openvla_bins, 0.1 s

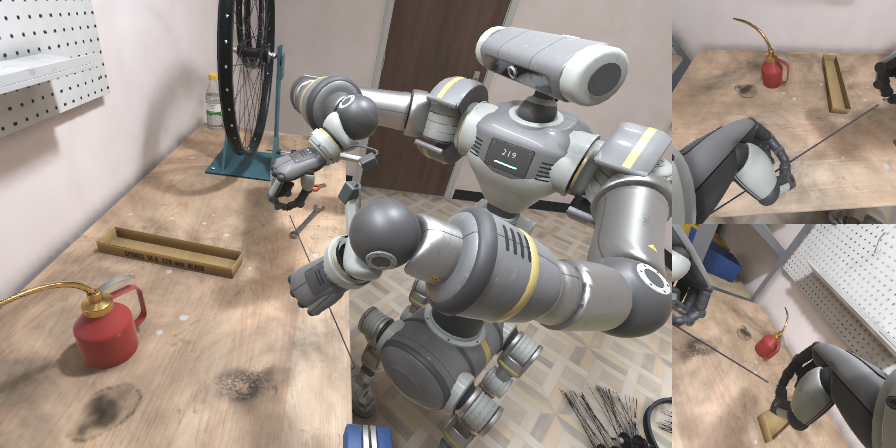R -91 -25 615, -30 83 47, -83 2 -55, 0, tips 15 31 90, 17 43 91, 6 37 55, -8 35 49, -18 35 44. L -26 91 533, 9 30 95, 91 -41 4, 0, tips 14 -33 90, 16 -43 91, 6 -37 57, -8 -34 51, -18 -34 47. Camera 1413, 13 -83 -54

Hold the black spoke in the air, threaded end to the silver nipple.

128 129 127 128 128 128 0 128 128 128 128 128 128 128 128 128 128 128 128 128 128 128 128 128 128 128 128 128 0 128 128 128 128 128 128 128 128 128 128 128 128 128 128 128
